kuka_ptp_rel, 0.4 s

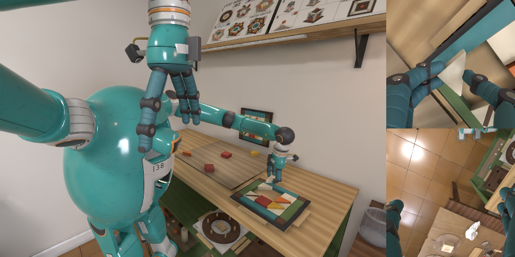R joints 122 84 -71 112 127 -109 -28, 327 -250 451, 0 0 -100, 0 100 0, 126, tips 0 -75 146, 12 74 147, -12 74 147. L joints 64 49 -51 78 -119 104 -36, 518 323 78, -7 28 -96, 31 -91 -29, 22, tips 0 24 145, 12 -16 146, -12 -16 146. Torso joints 482. Base. Camera 472 -506 534, -38 88 -28, 92 39 0

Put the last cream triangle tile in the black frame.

R: PTP_REL {A1 -0.01, A2 0.03, A3 0.00, A4 -0.04, A5 -0.02, A6 -0.01, A7 -0.07}
L: PTP_REL {A1 2.90, A2 -4.76, A3 -2.61, A4 -5.38, A5 -1.82, A6 0.30, A7 -1.46}
L: GRIP(7.6)
